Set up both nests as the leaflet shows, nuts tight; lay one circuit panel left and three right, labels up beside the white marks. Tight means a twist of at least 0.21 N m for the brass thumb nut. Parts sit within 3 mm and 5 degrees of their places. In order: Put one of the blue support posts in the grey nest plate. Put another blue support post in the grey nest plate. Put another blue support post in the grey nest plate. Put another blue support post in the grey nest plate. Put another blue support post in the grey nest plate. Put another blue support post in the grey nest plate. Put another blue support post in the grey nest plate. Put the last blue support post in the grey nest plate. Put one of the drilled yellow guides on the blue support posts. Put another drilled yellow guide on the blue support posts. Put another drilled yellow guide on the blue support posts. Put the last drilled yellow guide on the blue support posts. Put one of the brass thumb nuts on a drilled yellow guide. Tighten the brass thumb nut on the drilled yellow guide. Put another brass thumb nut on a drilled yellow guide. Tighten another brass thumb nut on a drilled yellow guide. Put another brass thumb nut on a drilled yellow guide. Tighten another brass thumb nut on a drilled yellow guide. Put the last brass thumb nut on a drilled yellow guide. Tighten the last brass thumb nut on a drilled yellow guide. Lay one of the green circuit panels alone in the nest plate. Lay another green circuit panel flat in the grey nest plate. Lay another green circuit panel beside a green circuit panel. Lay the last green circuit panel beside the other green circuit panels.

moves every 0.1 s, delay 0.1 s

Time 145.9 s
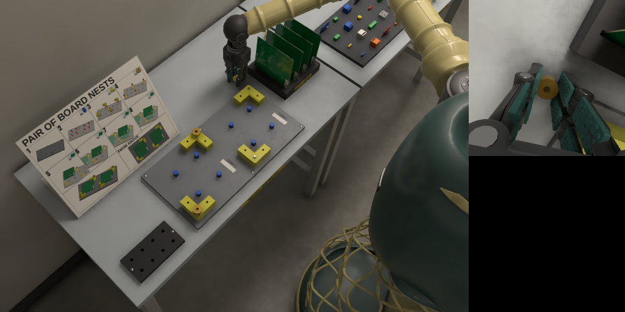C560 R501829522501600499583499444023e614742552

R501469499e506490502
R501461498500499500500e507490502
R502468496500496500500
R502480495500491500500
R503489494500480500500
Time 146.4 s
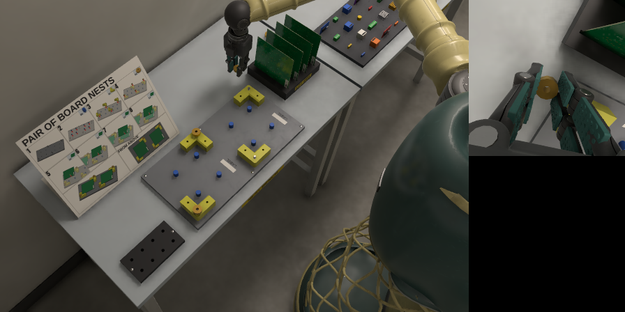C560 R501814521500600499585500448023e616737552

R504492492500468500500
R507495488500456500500e502499500
R508496485500449500500e504500501
R509498484500446500500e502500500
R509499484500445500500e504499501
